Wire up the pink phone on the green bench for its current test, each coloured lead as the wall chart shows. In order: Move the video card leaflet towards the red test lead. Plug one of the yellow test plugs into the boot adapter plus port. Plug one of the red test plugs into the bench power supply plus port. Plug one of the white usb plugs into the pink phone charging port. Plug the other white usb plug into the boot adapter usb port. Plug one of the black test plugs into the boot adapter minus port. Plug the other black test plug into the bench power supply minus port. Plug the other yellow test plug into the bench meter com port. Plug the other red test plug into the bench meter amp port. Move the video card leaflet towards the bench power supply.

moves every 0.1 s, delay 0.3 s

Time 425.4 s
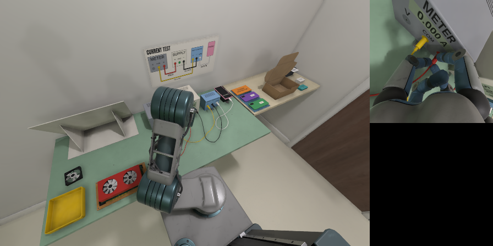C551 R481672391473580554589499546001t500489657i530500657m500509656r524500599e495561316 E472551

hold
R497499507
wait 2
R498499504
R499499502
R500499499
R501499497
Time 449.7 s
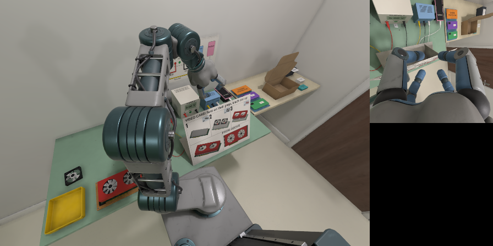C551 R530587374545581539584476452051t500465657i535500657m500535657r465500657e484548286 E472551

hold
hold
hold
hold
hold
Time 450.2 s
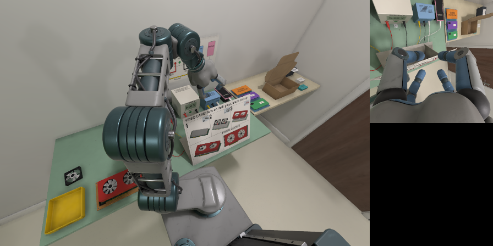C551 R530587374545581539584476452051t500465657i535500657m500535657r465500657e484548286 E472551

done
